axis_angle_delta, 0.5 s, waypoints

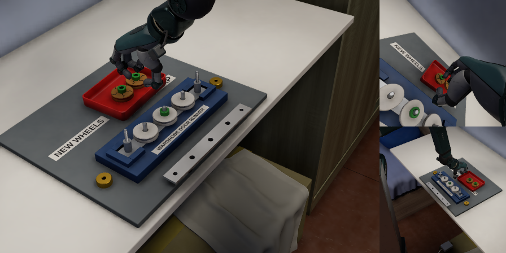R 339 -495 83, 1 -3 -100, 47 -88 3, 18, tips 17 23 107, 17 68 108, 6 44 74. Base. Camera 600 249 639, -34 -68 -65, -88 47 -3

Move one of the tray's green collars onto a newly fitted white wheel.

position: -1.5 -4.7 -0.8; rotation: -0.07 -0.09 -0.99 3.4; gripper: 1.3; thumb: 0.0 0.3 -0.1; index: 0.0 -0.3 -0.1; middle: 0.0 0.0 -0.1
base: 0.0 0.0 0.0
